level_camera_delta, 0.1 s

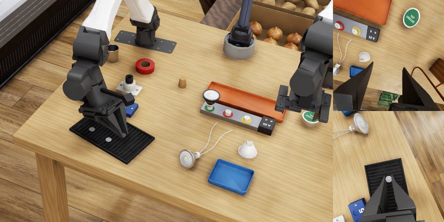R -56 1003 1030, 33 91 -25, -60 -1 -80, 15. L 391 929 1050, -3 100 -6, 96 2 -29, 75. Camera 1054, 4 67 74, 100 -6 0

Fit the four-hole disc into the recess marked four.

R480498532504501503499 L500500500
